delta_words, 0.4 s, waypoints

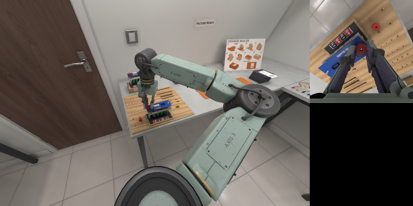R -33 402 401, 0 100 0, -95 0 31, 21. Base. Head 4 44. Camera 518, 0 70 72, 100 0 0

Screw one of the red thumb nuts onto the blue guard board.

R right 1 down 1 cw 32 close 6 B500500500 E499500
